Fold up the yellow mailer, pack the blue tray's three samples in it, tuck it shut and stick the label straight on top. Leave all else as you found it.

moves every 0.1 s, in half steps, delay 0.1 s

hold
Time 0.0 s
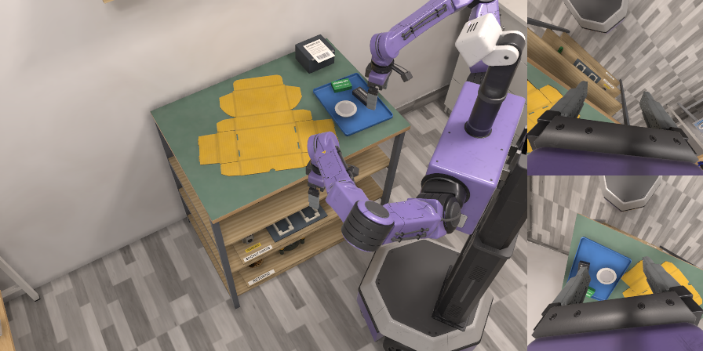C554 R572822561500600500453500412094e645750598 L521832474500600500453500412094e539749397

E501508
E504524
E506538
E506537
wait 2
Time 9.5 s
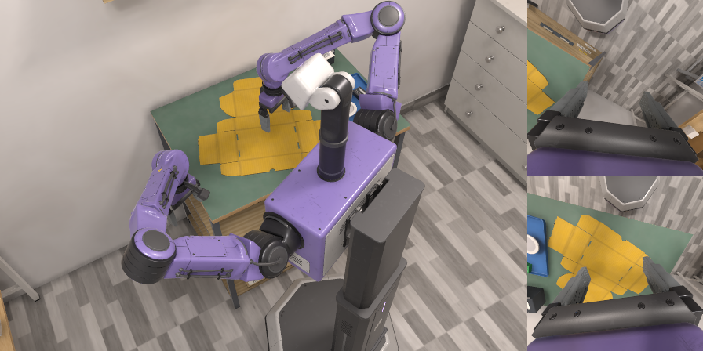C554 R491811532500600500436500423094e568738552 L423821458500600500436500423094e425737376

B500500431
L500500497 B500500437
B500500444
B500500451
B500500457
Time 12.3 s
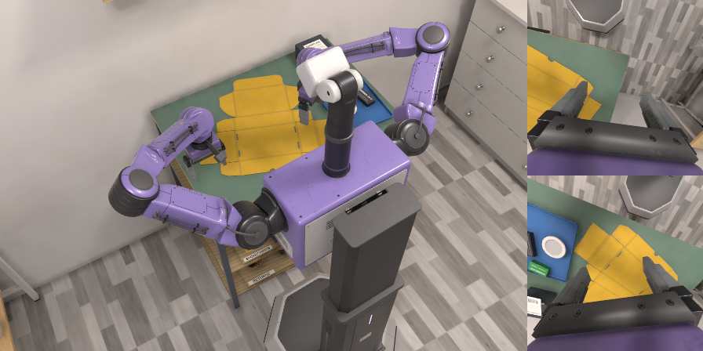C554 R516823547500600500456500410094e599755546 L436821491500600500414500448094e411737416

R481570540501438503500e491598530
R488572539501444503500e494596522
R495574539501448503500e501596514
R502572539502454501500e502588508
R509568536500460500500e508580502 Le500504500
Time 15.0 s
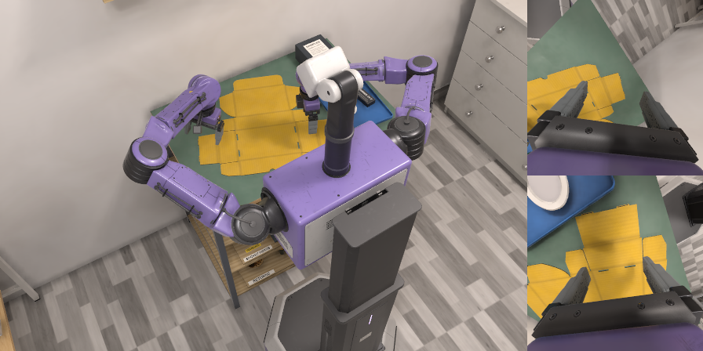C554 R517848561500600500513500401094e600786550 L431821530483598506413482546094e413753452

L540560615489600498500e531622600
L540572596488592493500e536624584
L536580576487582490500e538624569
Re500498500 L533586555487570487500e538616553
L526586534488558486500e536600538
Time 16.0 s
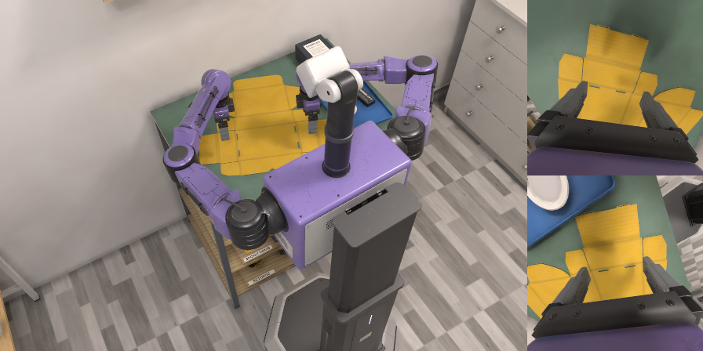C554 R517848561500600500513500401094e600786550 L442847555500600500485500599094e425789473

L502504501500502500500
hold
L500500500
hold
R501506498500500500468 L500506500500500500468
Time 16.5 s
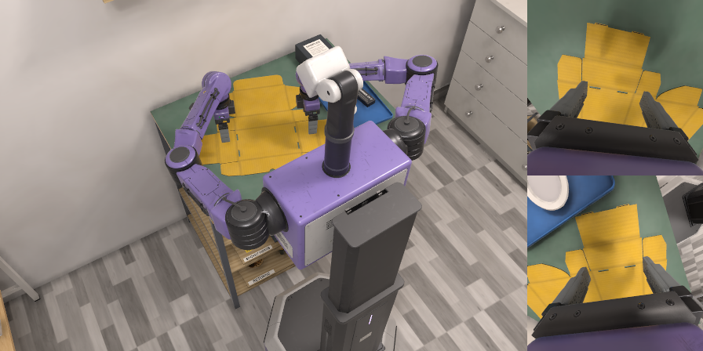C554 R517848561500600500513500401094e600786550 L442848555500600500487500599094e425790473

R501526498 L500524500
R502546497500502500500 L502546501
R501562498 L502560501501502498500
R501568498 L501566503e510536499
R501566498 L500566500
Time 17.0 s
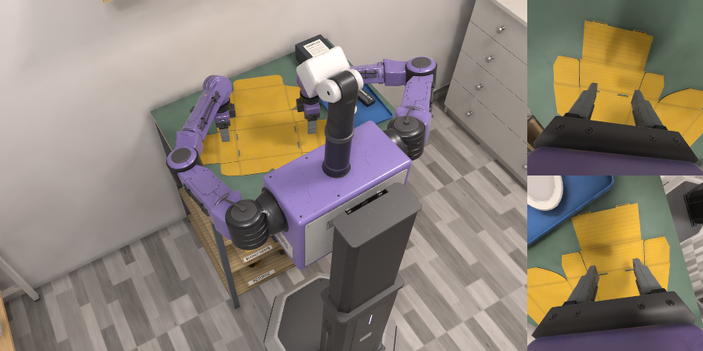C554 R517854560500600500513500401062e599788550 L442853555500600500487500599062e426792473

R501564498 L500564500
R501554498e495526497 L500554500
R500544500e495524497 L500544500
R500534500 L500536500
R500528500 L500528500
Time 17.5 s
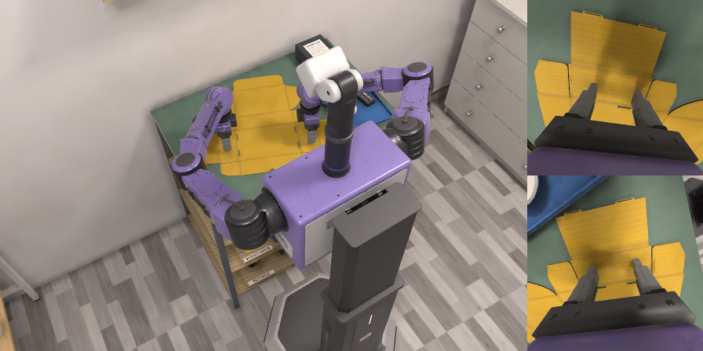C554 R517866560500600500512500401062e598793549 L442866555501600500488500599062e428798473

R501524498 L500524500
R500518500 L500518500
hold
hold
hold
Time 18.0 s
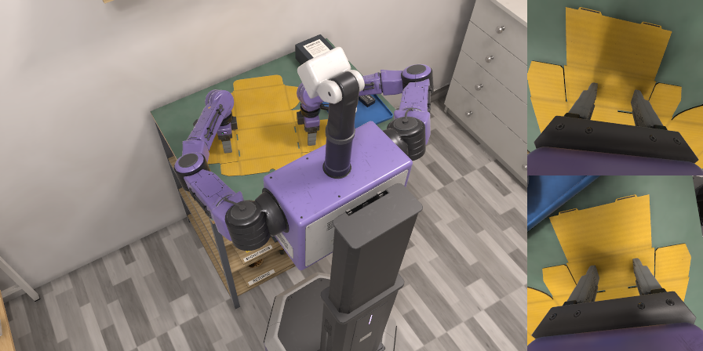C554 R517868560500600500512500401061e597794549 L442868555500600500488500599062e429799474

R485518510500490500500 L490516473500488500500
R472518520500478500500 L482518445500478500500e442508449
R455518529500466500500 L475518422500466500500e424508429
R443520536500462500500 L472518411498464499500e424506421
R438520537500462500500 L470518410498462499500e429502420
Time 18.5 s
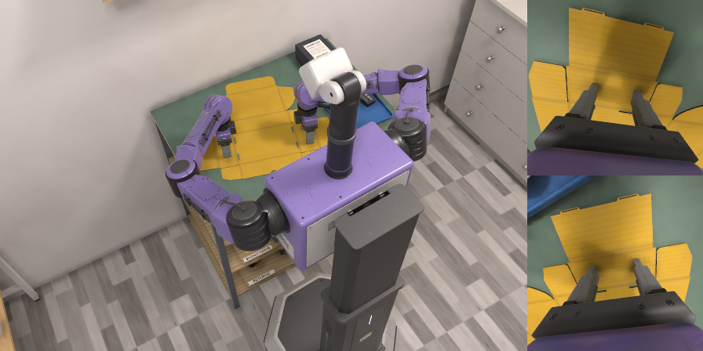C554 R512868563500600500526500403062e592795550 L440868546500600501474499597061e420799466

R438520537500462500500 L475518410498462499500e436500420
R437520535500462500500 L477518409498462499500
R438520533500464500500 L480518416498464499500
R455520524500474500500 L483518443498474499500
R476520513 L487518471
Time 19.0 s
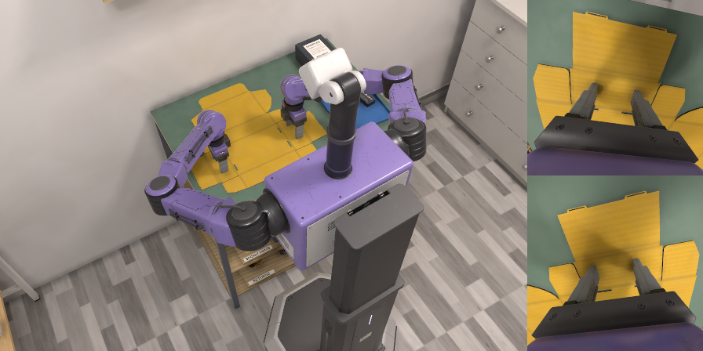C554 R502868569500600500547500412063e583796552 L437868531500600501453499588061e411798454

R493520503500494500500 L492518490
hold
hold
R496476491e509492501 L507484511
R491440476e511474504 L525456529
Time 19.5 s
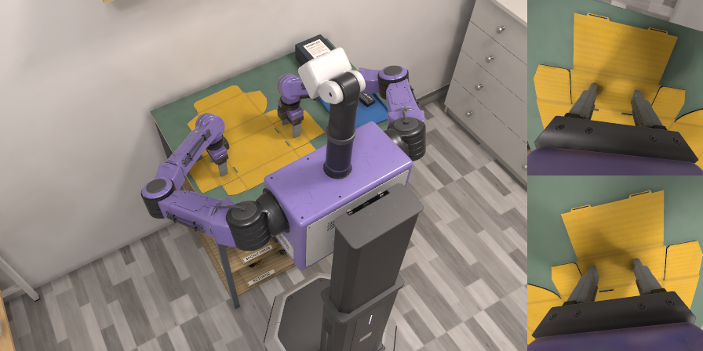C554 R500868569500600500550500413062e580796552 L436868529501600500449500586061e409797451

R481424439e503468507 L554450558
R473432405500498500460e491468506 L581458579
R468460375500500500460e475486503 L598490589
R461480364500500500460 L594512592
R457490362500500500478 L568530569
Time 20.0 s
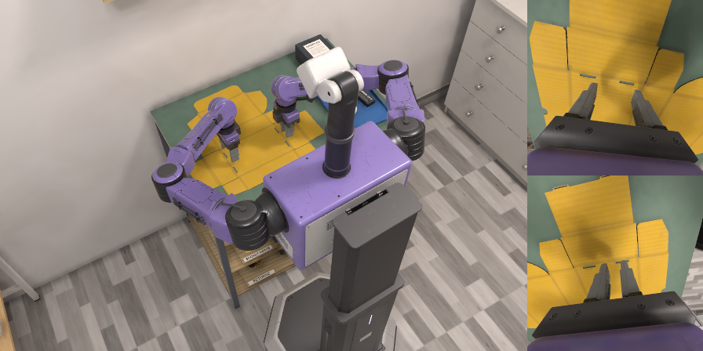C554 R495857552500600500551500414018e578792553 L450863543500600500449501586062e419795466

R454494360e440496499 L539536540e547522538
R456494357e430498495 L515534514
R455492354e419500491 L503528502
R456492357e414496488 L500524500
R459494366e416498484 L499520502
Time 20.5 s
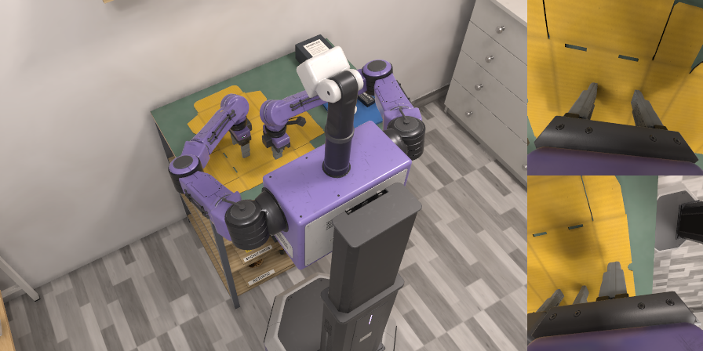C554 R486856524500600501551501414000e564791552 L455868548500600500449500586062e426798471

R472496404
R484500446
hold
hold
hold
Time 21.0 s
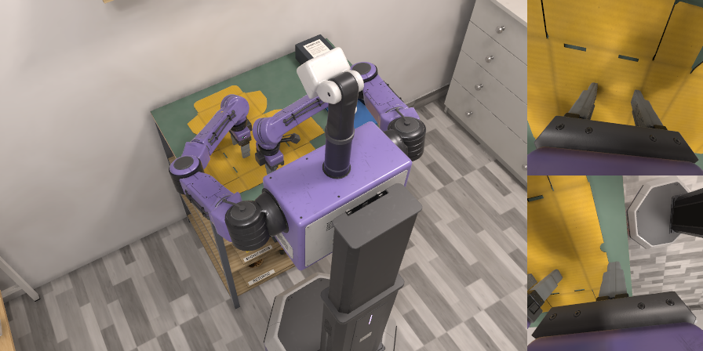C554 R483855511500600501551501414000e556790550 L455868548500600500449500586062e426798471

hold
hold
R499502506
R498502508
hold
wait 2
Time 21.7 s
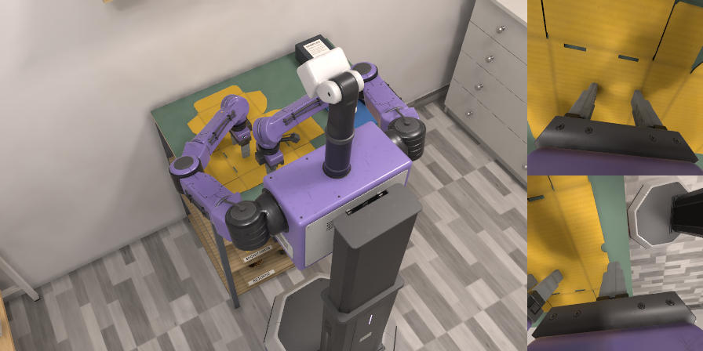C554 R482855511500600500551500414000e556791550 L455868548500600500449500586062e426798471

R500534504 L500522500
R499564506e500536493 L500526500
R500582504e503550490 L500528500
R500576504
R500556504
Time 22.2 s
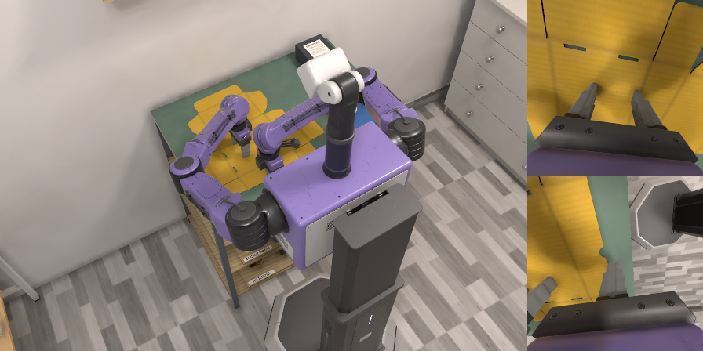C554 R482865512500600500551500414000e557797549 L455868548500600500449500586062e426798471

R498538503
R494520510
R491510515
R488508521
R486508524
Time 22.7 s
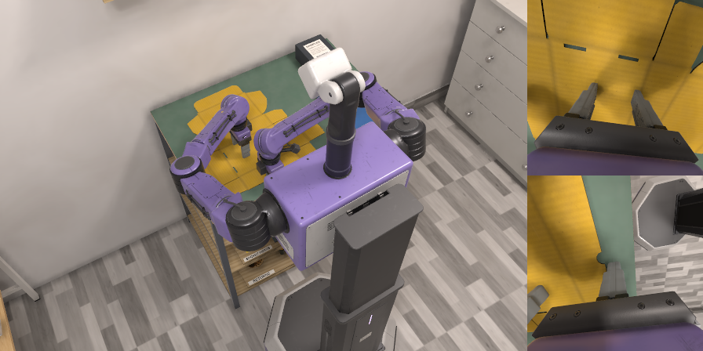C554 R482869512500600500551500414000e556798548 L455868548500600500449500586062e426799471

R487504522
R490502517
R491494515
R490488517e502498501
R489476519509500505500
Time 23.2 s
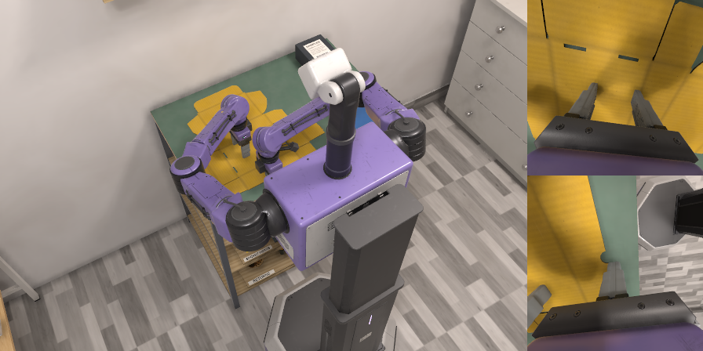C554 R482869513500600499551499414000e556798548 L455868548500600500449500586062e426799471

R487466522517500510500
R482458529527500517500
R478454536538500523500
R470454550543500526500e499468506
R465458563546500528500e500476504
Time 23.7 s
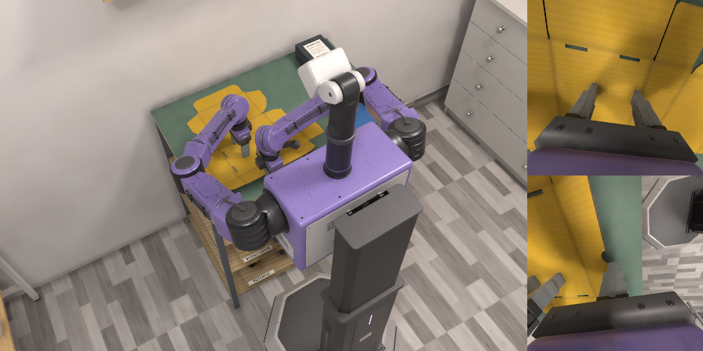C554 R480861516491598515550517415000e556793550 L455868548500600500449500586061e426798472

R460468570545502527500e497488501
R457482575543502526500
R459498569534500521500
R465504563527500517500
R468512558
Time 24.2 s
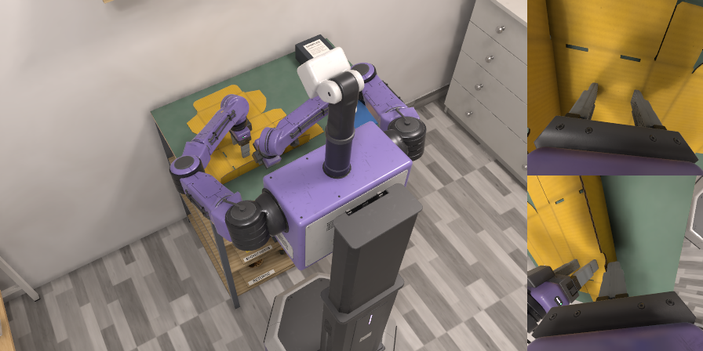C554 R474856527477590538545544423000e556791550 L455868548500600500449500586061e426798471

R471520552e497510498
R475526546e499516497
R480530537e498518496
R485528528e498516496
R489526522
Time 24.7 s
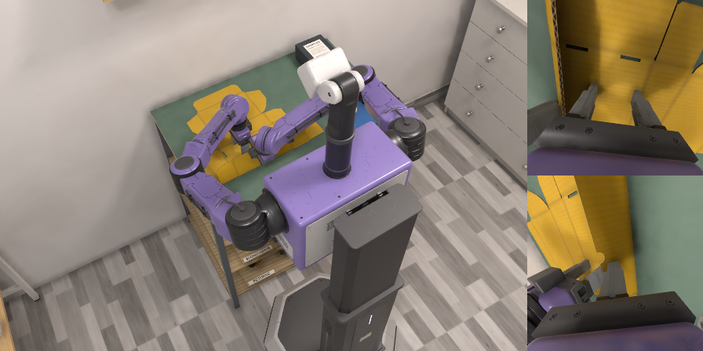C554 R468860535474586543544550425000e555793549 L455868548500600500449500586061e426798471

hold
hold
hold
R499512506
hold
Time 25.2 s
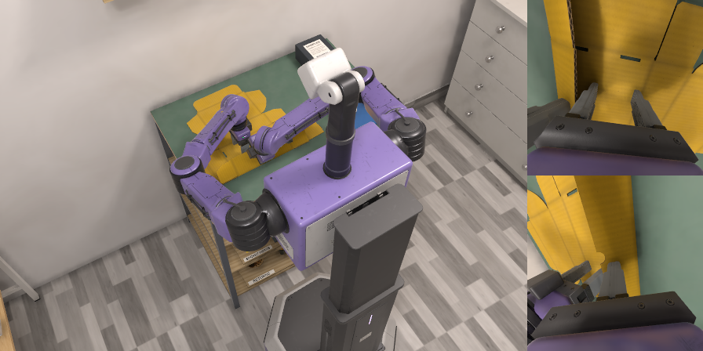C554 R468861536474586544544551426000e555794549 L455868548500600500449500586061e426799471

hold
hold
hold
hold
R502506501
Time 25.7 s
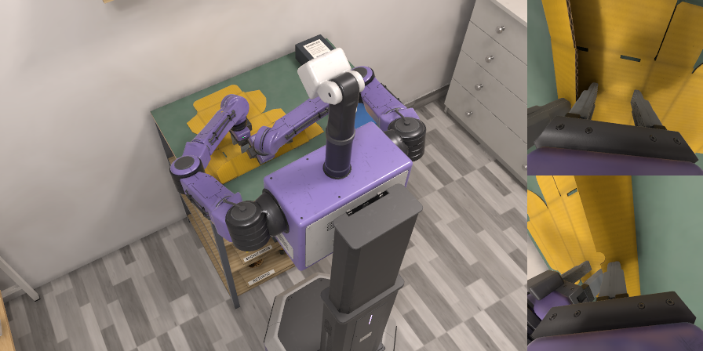C554 R468861536474586544543551426000e555794549 L455868548500600500449500586061e426799471

R512490484491500495500
R525472466485502491500
R537464454481514493500e508474507
R542462458480530498500e506474506
R544466461483542501500e504476505
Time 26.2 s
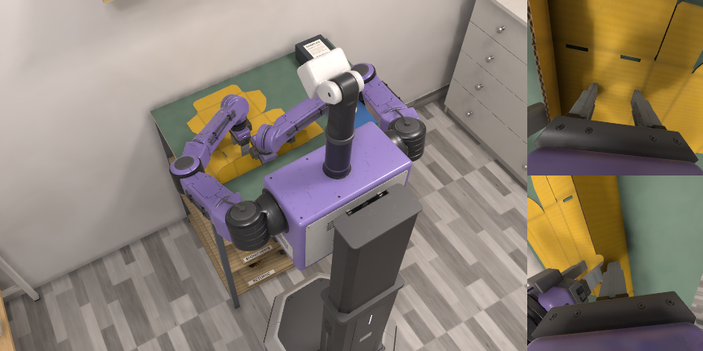C554 R473856530479590538541543420000e556790550 L455868548500600500449500586061e426798471

R546470467482550503500e504472505
R550472472482552503500e510472506
R555474479482552503500e519474507
R560478489482552503500
R563484500484552504500
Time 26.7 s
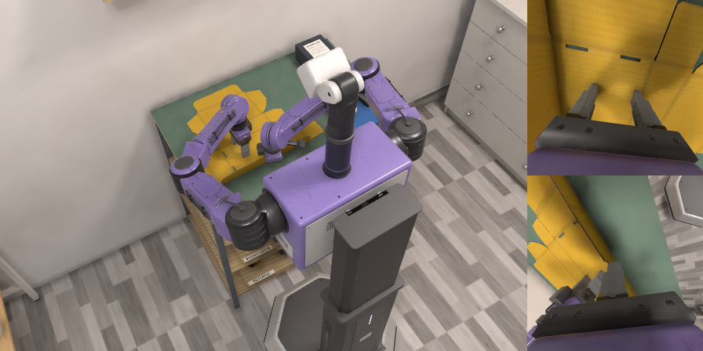C554 R483850524488594533510534406000e559785551 L455868548500600500449500586061e426798471

R563490512484552504500
R562494521485552502500
R561496527483550501500e562490509
R560498532483550501500
R559500533482550503500
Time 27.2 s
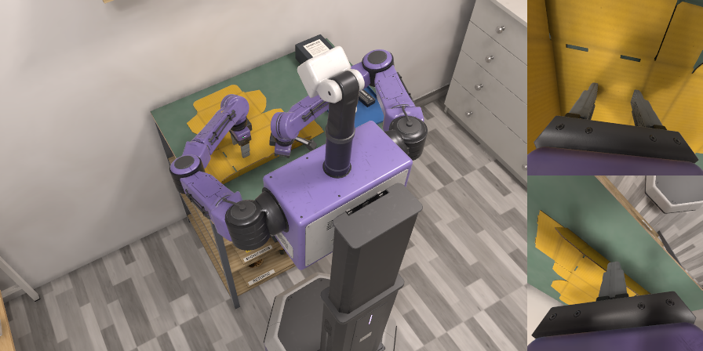C554 R494848526495596526479525405000e567782553 L455868548500600500449500586061e426798471

R558500535484552504500
R559500533484552504500e574498498
R559500533484552504500
R559502533482550503500
R558504535482550503500
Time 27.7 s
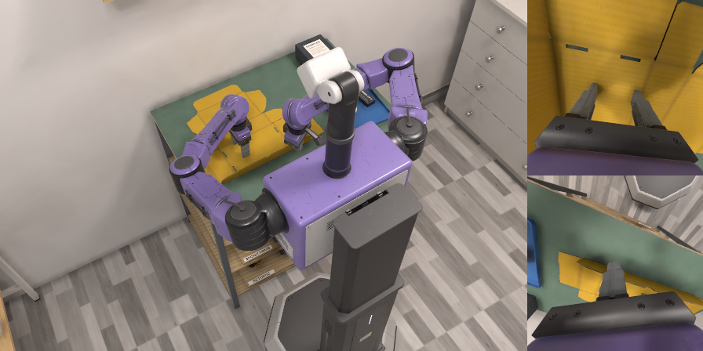C554 R507848533500599515444512418000e586781553 L455868548500600500449500586061e426798471

R557512534482550503500
R553520532485552502500
R543536526485552502500e556518485
R533552522486548503500
R521572527500534512500
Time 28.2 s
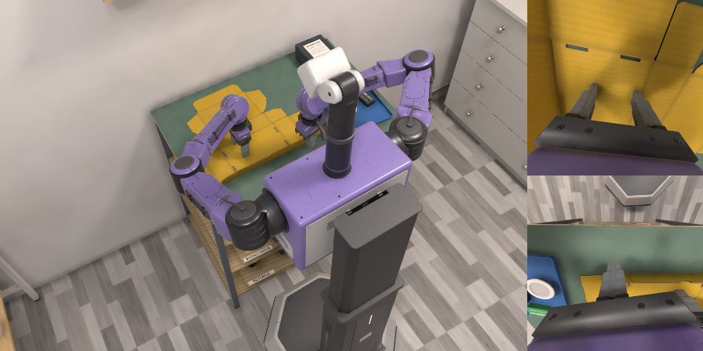C554 R517852538500600503419502442000e598782550 L455868548500600500449500586061e426799471

R513582533519520519500
R500576542537506524500
R488558551543502526500
R474536559545498527500e516530489
R467518566541498525500
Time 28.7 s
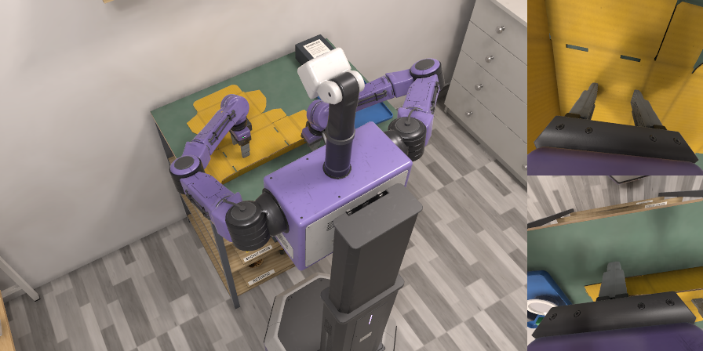C554 R518865546487597523414500449000e604789548 L455868548500600500449500586061e426799471

R460504567529498518500
R455498566512500507500
R442496561491500495500
R429494553474500485500
R413496536462500477500e391494530
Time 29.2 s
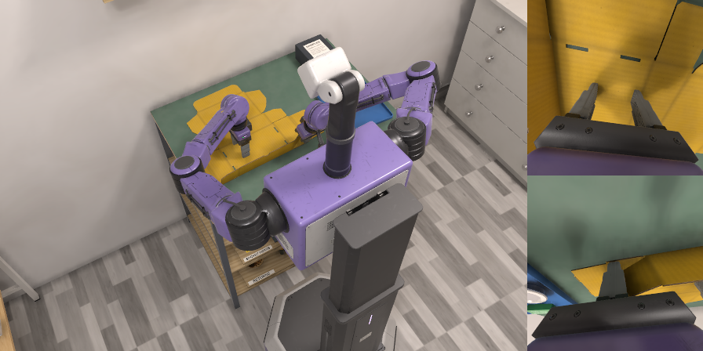C554 R509865558483594529414500449000e598789550 L455868548500600500449500586061e426798471

R405496515458500477500e373502524
R405502487456500476500
R413506466460500478500
R432510450472498485500
R450514444
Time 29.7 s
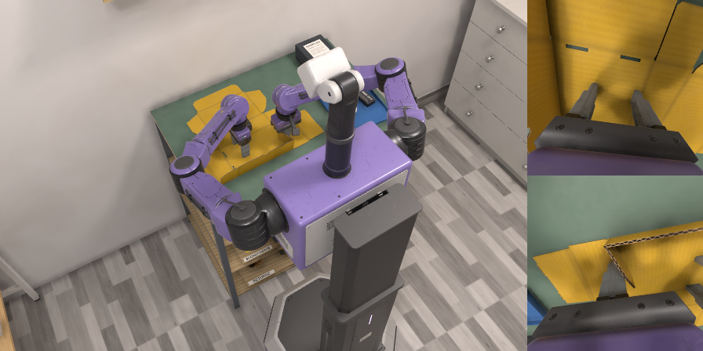C554 R493865557498600504414500449000e578790553 L455868548500600500449500586061e426798471

R472516446495500497500e467510497
R485514456
R494512468
hold
hold
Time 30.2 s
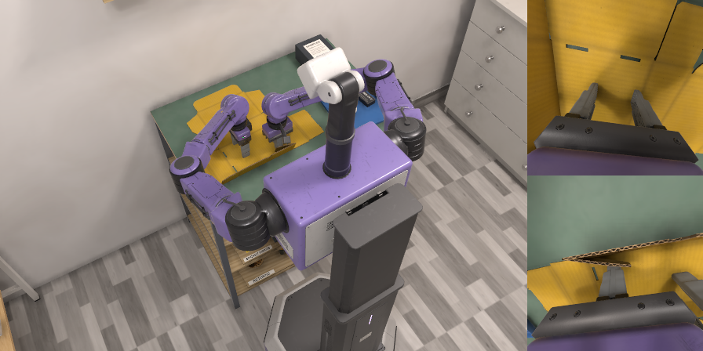C554 R488867547500600500414500449000e569791552 L455868548500600500449500586061e426798471

R498504499
hold
hold
hold
hold
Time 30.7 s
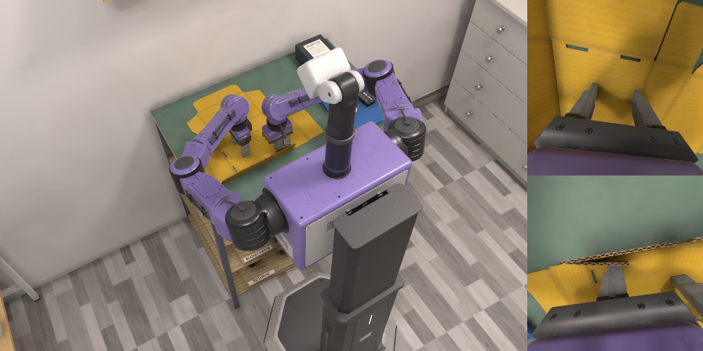C554 R488868546500600500414500449000e569791552 L455868548500600500449500586061e426798471

hold
R496480542
R495458579e505482503
R506438614e516474505
R522436623e527476505
R535448628e530478504
R537464632e520490502
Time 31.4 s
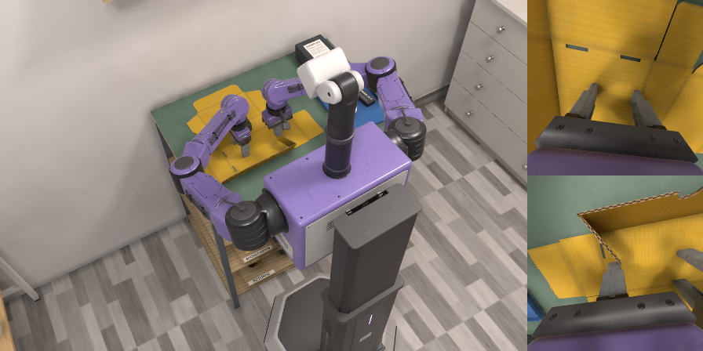C554 R489860559500600500414500449000e571788553 L455868548500600500449500586061e426798471

R533486639
R526506639
R520538626
R513564606
R509576571e463542492
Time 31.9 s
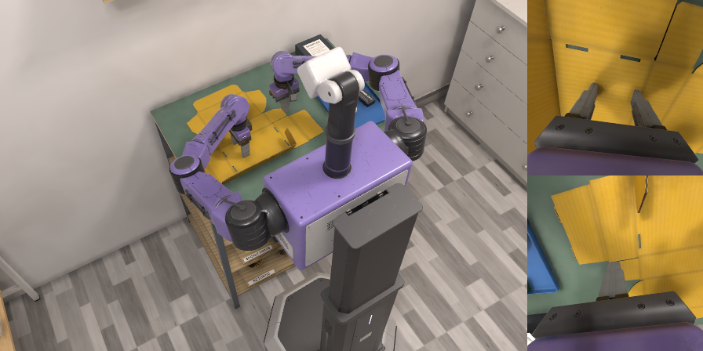C554 R496857588500600500414500449000e569788553 L455868548500600500449500586061e426798471

R504574540
R500556516
R497540505
R491524499
R486512496
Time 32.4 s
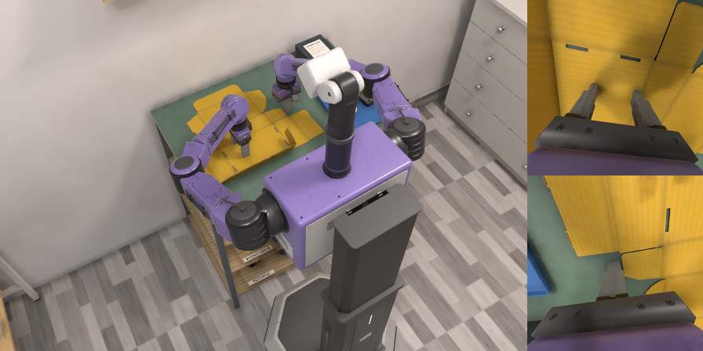C554 R497868594500600500414500449000e566793552 L455868548500600500449500586061e426798471

R484508495
R483508494
R484504495
R488500497
R488494497
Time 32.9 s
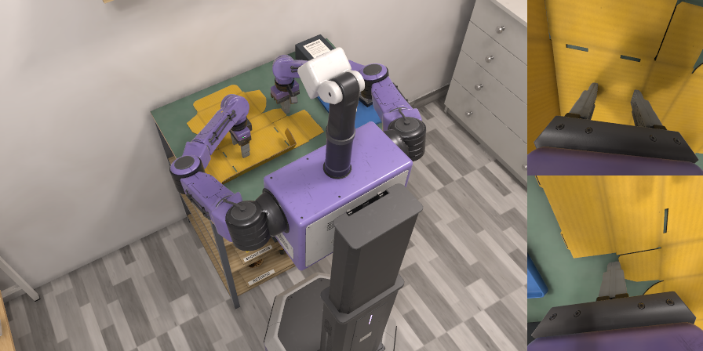C554 R496869593501600501414501449000e565793551 L455868548500600500449500586061e426798471

R488486497
R484474495
R479466492
R474458489e496486502
R465454484
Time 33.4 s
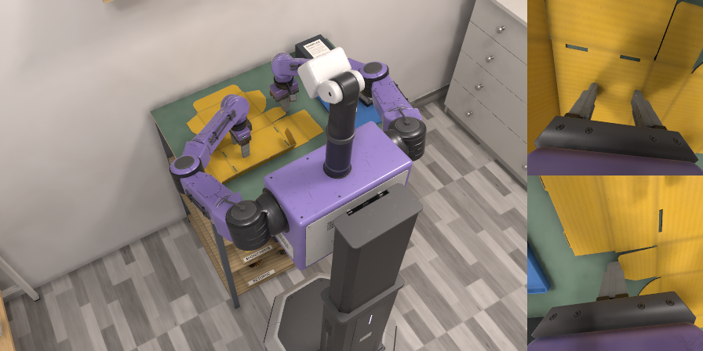C554 R495864593501600501414501449000e565791552 L455868548500600500449500586061e426798471

R457454479
R450458475
R441470469
R436486466498500503500
R433506464495500509500
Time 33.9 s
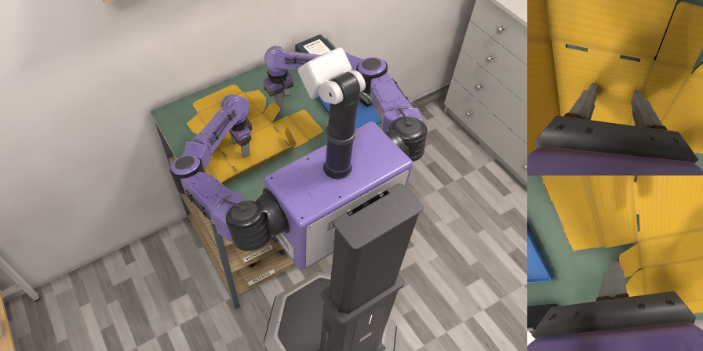C554 R488855589501600500414501449000e560787552 L455868548500600500449500586061e426799471

R437516469492502514500e476520490
R443526470489500519500
R448536473487500522500 L499528497500502500500
R455544478487500522500
R461550483487500522500
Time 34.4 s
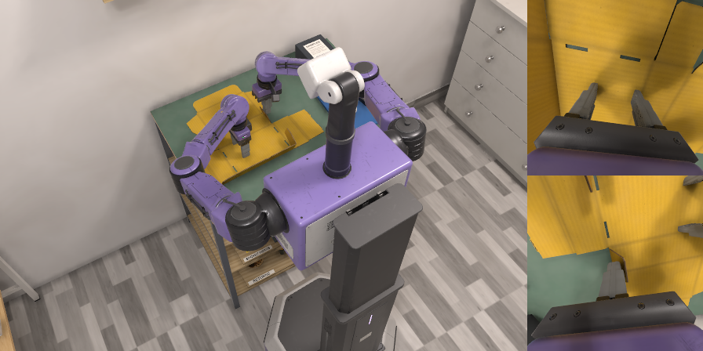C554 R476858582491599495414489450000e556792550 L455868548500600500449500586061e426798471

R469550489489500519500
R477546491491500515500
R486536496
R491524499497500505500
hold
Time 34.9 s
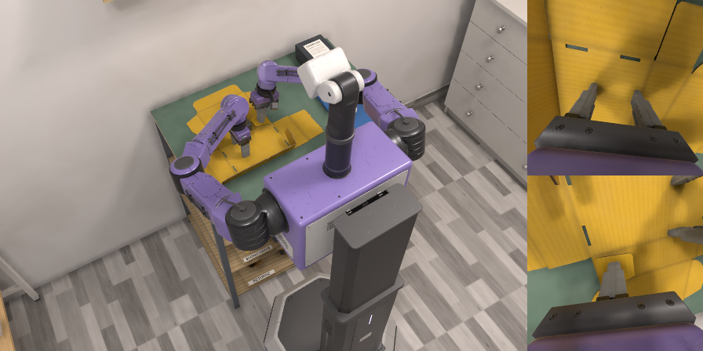C554 R472866579480597488416477451000e556796549 L455868548500600500449500586061e426798471

R496508502
hold
hold
R507478509506500490500
R518450513511498481500e499466509
R534422525518498471500e504450509
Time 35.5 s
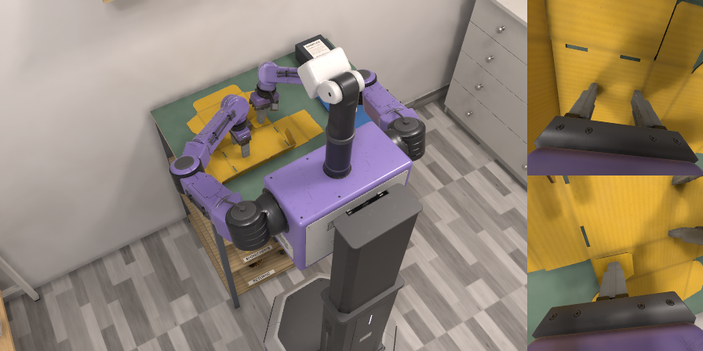C554 R472864580483598490416480450000e555794549 L455868548500600500449500586061e426798471

R547410531516498470500
R542402528512500477500
R531404514507498485540 L499524497500498500460
R516428496504484493540 L498502496500486500460
R508460479502468497540e519482507 L493476496500470500460
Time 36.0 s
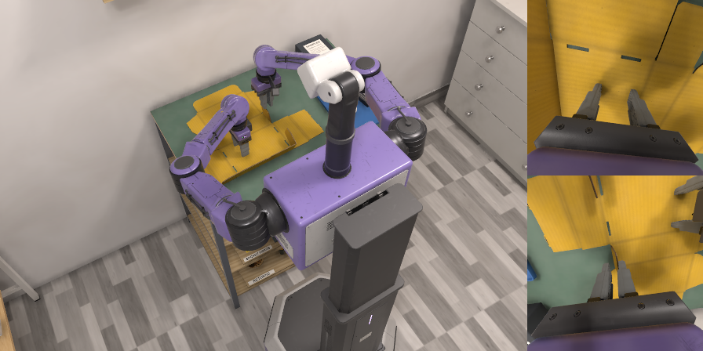C554 R480846583496600498415496447040e558784551 L455868548500600500448500585022e426798471

R502488469501454498520e519498504 L490450497500456500479
R502496462501450498500e517506503 L490424494500450500500
R502498457501448498500e511510502 L488416486500448500500
R504500458501448498500 L488420474500448500500
R501502459500448500500 L482432461500448500500e460456466
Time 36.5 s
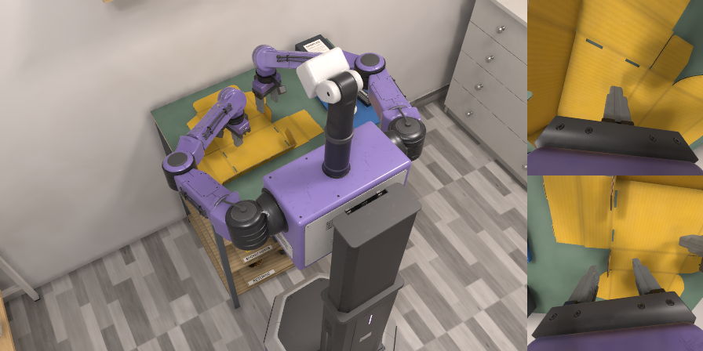C554 R480844576498600499437498423060e561784552 L453856546500600500424500565000e421790469

R501502459500446500500 L478444447500448500500e452460455
R500500458500446500500 L475454436500448500500e451468450
R500500458500446500500 L473462428498448499500e448468439
R501502459501448498500 L476470423498448499500e453468439
R503504460501448498500 L480476420498448499500e454472433
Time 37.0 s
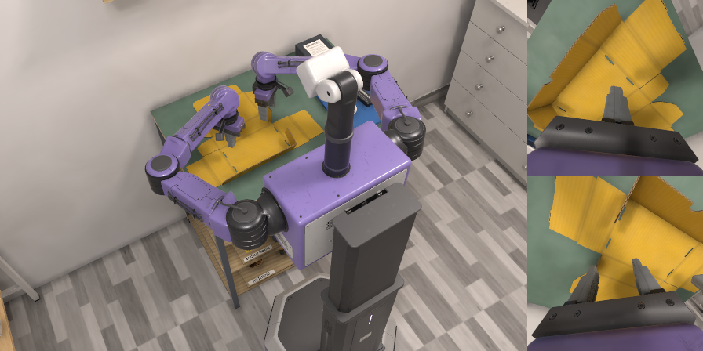C554 R480844568498600498469498405060e563786552 L448846534500600501406500534000e411783459

R503506460503448499500 L489484417498448499500e459476433
R500508461502448501500 L497490416498448499500e464480436
R502514462502448501500 L507498415498448499500e470486442
R501520463500448500500 L516506416498448499500
R501526471501448498500 L522512417498448499500
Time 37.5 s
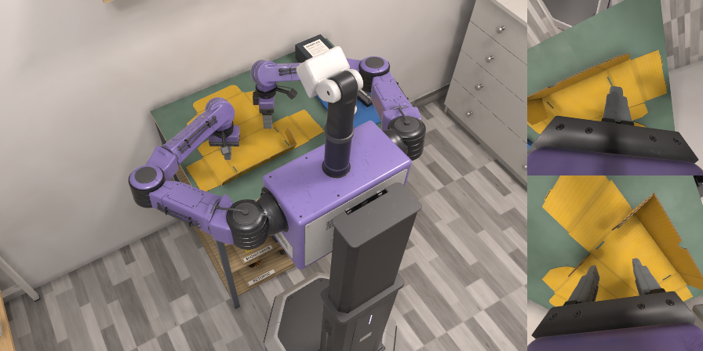C554 R481846560499600499504499400060e565788552 L448844518500600501400500498000e404779447

R503530476501448498500 L526518418497448501500
R501536482501446498500 L526522422500446500500
R502538485500448500500e503532495 L524532426500448500500e486504461
R501540491500450500500 L517546438500448500500e489514468
R501540494500456500500e500524496 L509558454498450499500e493524477
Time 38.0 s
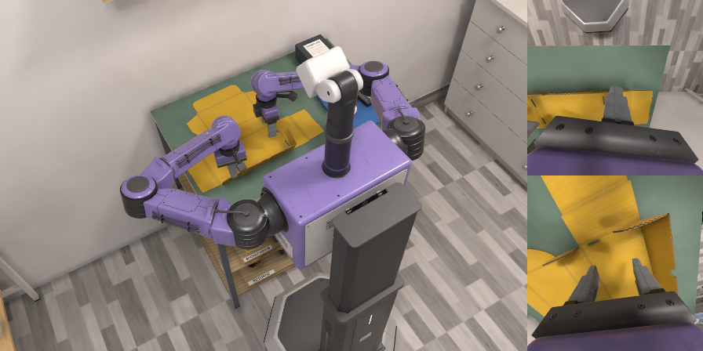C554 R481852557500600499536500407060e564791552 L452848504500600501406500466000e402778440

R500540496502470501500e499526495 L503548472498464499500
R502542497502484501500e503524495
R502548497e500530493 L500510496500492500500
R502554497500498500500e498530492
R501552498
